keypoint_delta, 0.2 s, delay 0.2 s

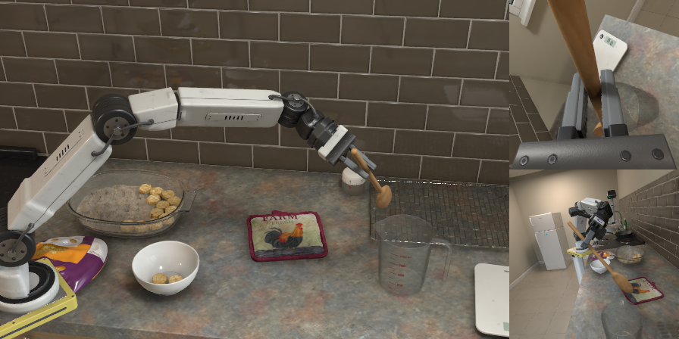R 196 782 1186, 74 43 -51, -66 60 -45, 11. Camera 2045, -1 55 84, 100 2 0

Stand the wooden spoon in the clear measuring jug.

R544507480494495488508477493
